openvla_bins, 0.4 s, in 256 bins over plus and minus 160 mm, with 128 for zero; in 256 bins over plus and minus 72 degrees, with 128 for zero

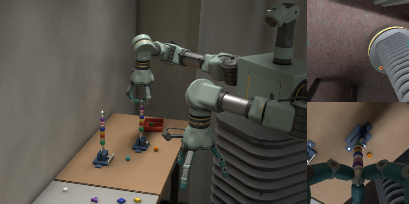R -47 7 1911, -2 94 33, 100 4 -3, 14, tips 0 -15 132, 13 7 132, -13 8 132. L 124 204 1349, -2 94 34, -51 -30 81, 142, tips 0 82 147, 71 -41 147, -71 -41 147. Base. Camera 844, 2 -94 -34

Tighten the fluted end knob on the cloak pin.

128 128 129 126 207 156 0 128 128 128 128 129 128 127 128 128 128 128 128 128 128 128 255 128 128 128 128 128 128 128 128 128 128 128 128
